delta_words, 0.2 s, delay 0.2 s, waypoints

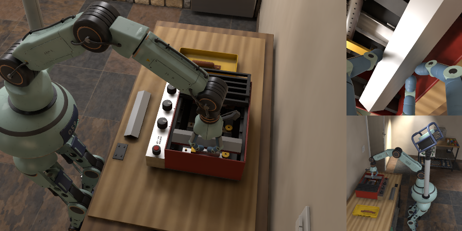R 108 977 680, 2 100 6, -19 6 -98, 44, tips 0 -43 146, 12 20 141, -13 20 141. Base. Camera 1954, 0 77 63, 100 0 0

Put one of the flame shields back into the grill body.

R down 26 cw 1 close 14t500536488i488478490m512479490 B500500500
